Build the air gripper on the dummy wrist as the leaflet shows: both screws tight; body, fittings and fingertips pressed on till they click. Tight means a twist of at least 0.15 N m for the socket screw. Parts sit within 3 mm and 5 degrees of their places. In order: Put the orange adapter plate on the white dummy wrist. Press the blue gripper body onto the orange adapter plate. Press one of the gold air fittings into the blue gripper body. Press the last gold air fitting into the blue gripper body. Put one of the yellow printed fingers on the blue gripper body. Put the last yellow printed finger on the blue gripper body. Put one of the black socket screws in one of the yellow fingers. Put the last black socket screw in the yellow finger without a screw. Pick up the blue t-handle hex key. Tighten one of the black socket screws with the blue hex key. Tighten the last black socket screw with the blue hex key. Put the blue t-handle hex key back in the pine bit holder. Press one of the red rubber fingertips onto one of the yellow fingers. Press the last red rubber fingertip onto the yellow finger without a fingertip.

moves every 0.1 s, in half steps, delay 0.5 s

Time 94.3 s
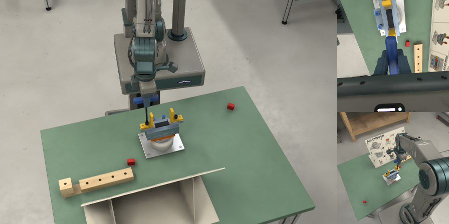C550 R490764480500600500492500400017e493667559

R502500500500610500500
R500500500500574500500
hold
hold
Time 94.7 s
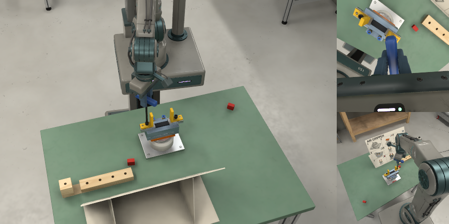C550 R490764480500600500428500431017e493667559

hold
R500494500
R500488500500494500500
R502488500499456498500
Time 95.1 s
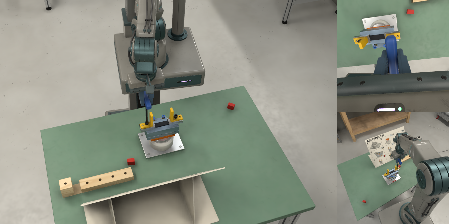C550 R490764480500600500403500476017e494667559

R502494500499414498500
R500500500498388500500
R498500500498382500500
R500500502500380500500
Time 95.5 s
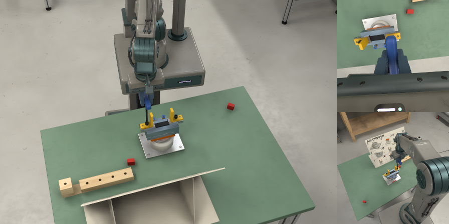C550 R490762480500600500404500473017e494667560

R500500502500382500500
R500500500500382500500
R500500500499382498500
R500498500499382498500
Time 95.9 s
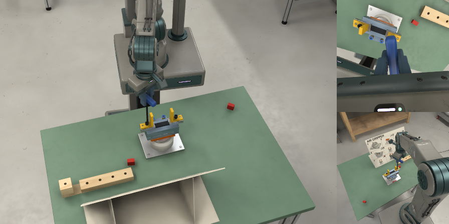C550 R490762480501600500449500414017e493667560

R500500500498382500500
R500500500500380500500
R500500500500380500500
R500498500498382500500
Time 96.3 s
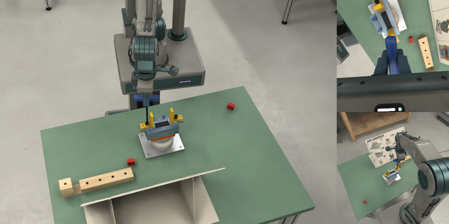C550 R490762480500600500518500402017e493667560

R498498500498382500500
R500500500498382500500
R500500500500382500500
R500500500500382500500
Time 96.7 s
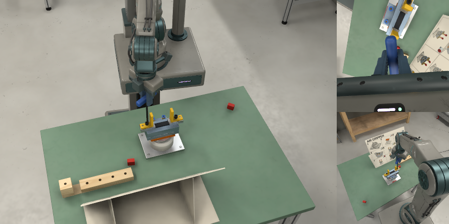C550 R490762480500600501584500446017e493667560

R500498500500380500500
R500500500499380498500
R500500500499382498500
R500500500498382500500
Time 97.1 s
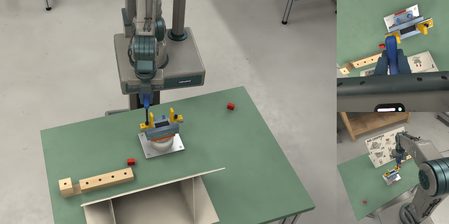C550 R490762480500600500594500534017e493667560

R500500500498382500500
R500500500498380500500
R500500500500382500500
R500498500500382500500
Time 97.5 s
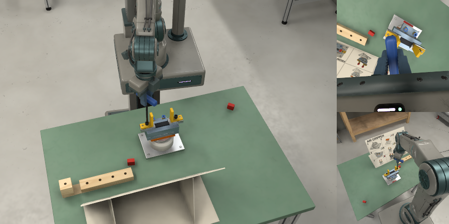C550 R490762480501600500548500588017e492667560

R500500500498388500500
R500502500498426500500
R498504501
R500508500500494500500
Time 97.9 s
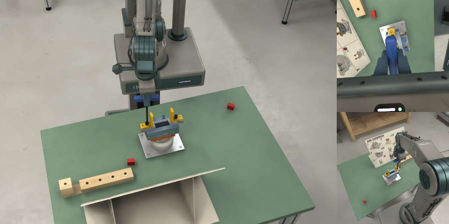C550 R490762480500600500459500591017e492667560

R500510500500506500500
R500508500500546500500
R500502500502588500500
R500502500502614500500
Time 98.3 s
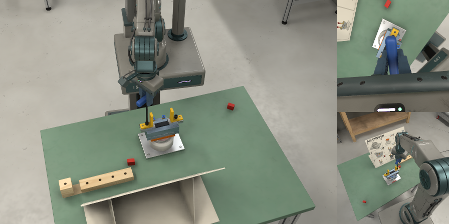C550 R490763480500600500425500566017e492667560

R500502500502620500500
R500502500502620500500
R500502500502618500500
R500502500502618500500
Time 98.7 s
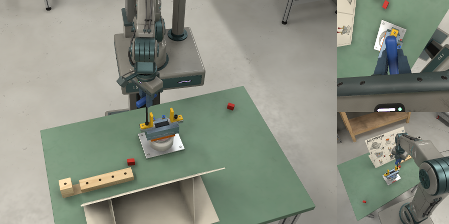C550 R490764480500600500455500589017e492667560

R500502502502620500500
R500502502502620499500
R501502502502620499500
R502502500502618500500
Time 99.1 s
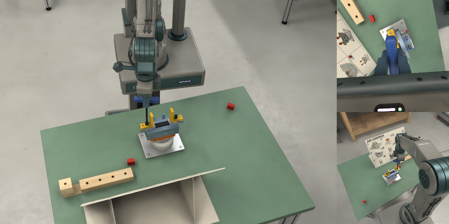C550 R490764480500600500526500597017e492667559

R502502500502618500500
R502502500502620499500
R500502500502620499500
R502502500502620499500
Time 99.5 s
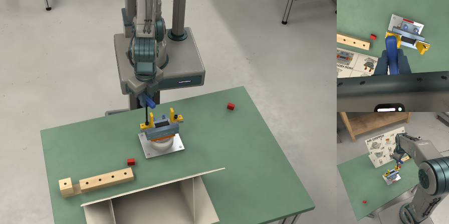C550 R490764480500600499589500546017e493667560

R502502500502618499500
R501502502502618500500
R502502500500620498500
R502502500500620498500
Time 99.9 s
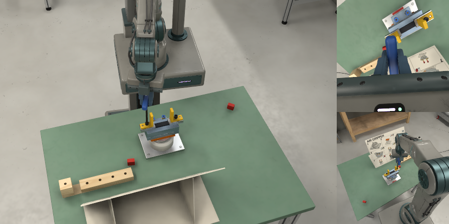C550 R490764480500600500594500467017e493667559

R502502500502620499500
R502502500502618499500
R502502500502620500500
R502502500500620500500
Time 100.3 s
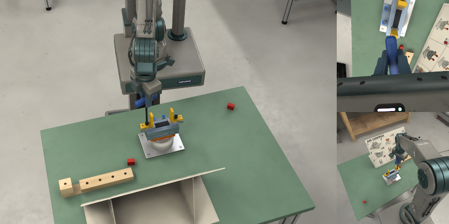C550 R490764480500600500540500408017e493667559

R502500500500620500500
R502500500500618498500
R500500500500612498500
R502500500500574498500
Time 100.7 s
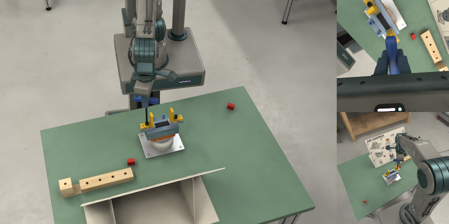C550 R490764480500600500460500409017e493667559

hold
hold
hold
R500494500500500498500
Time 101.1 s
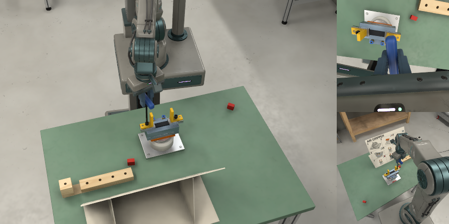C550 R490764480500600500406500466017e494667559

R500488498500494498500
R500488500500456498500
R502494500500412500500
R500500500498388500500
R500500500498382500500
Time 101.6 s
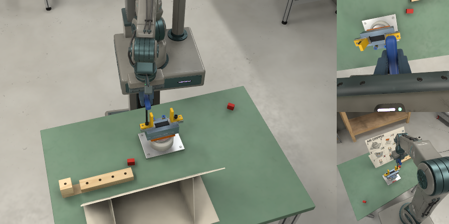C550 R490764480500600500402500479017e494667560

R498500500499382498500
R500500500500382500500
R500500500500382500500
R500500500500380500500
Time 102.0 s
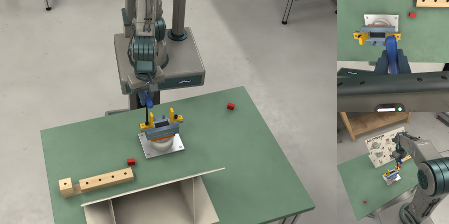C550 R490762480500600500418500443017e493667560

R500498502499382498500
R500500500499382498500
R500500500498382500500
R500500500500380500500
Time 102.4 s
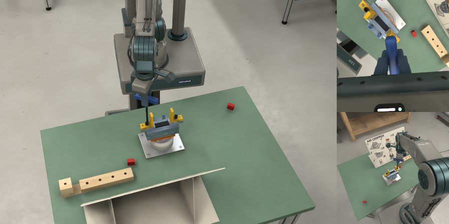C550 R490763480500600500484500401017e493667560

R500498500500380500500
R500500500498382500500
R500500500498382500500
R500500502498382500500
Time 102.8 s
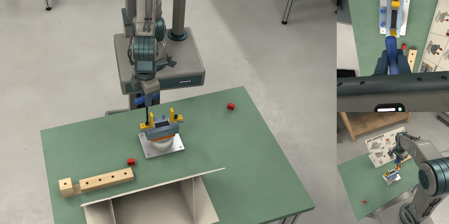C550 R490763480501600500562500421017e493667560

R498498500500382500500
R500500500500382500500
R500500500500380500500
R500500500499380498500
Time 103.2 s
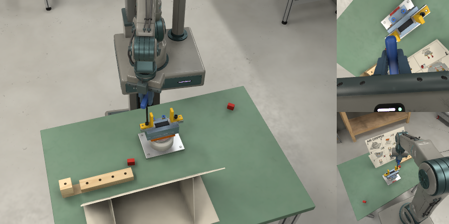C550 R490763480500600500600500491017e492667560

R500498500499382498500
R500498500498382500500
R500500500498382500500
R500500500498380500500
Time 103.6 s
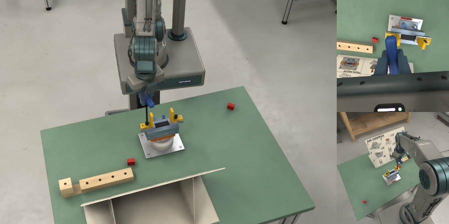C550 R490763480500600500574500567017e492667560

R500500500498382500500
R500500500500390500500
R500502500500426500500
R500504500
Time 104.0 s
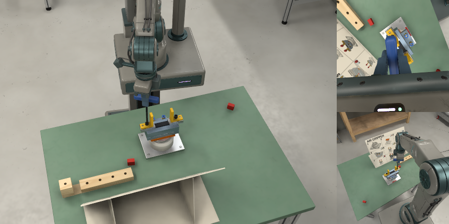C550 R490762480500600500502500600017e492667560

R500508502
R500510502500508500500
R500508500500544500500
R500504500502588500500
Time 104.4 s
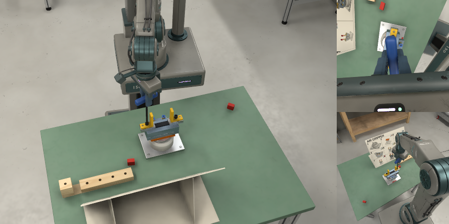C550 R490763480500600500431500572017e492667560

R500502500502614500500
R500502500502618500500
R500502500502618500500
R500502500502618500500
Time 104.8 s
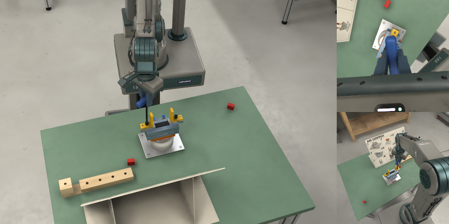C550 R490764480500600500429500571017e492667559

R500502500502618500500
R500502500502618500500
R500502500502618500500
R500502502502620499500
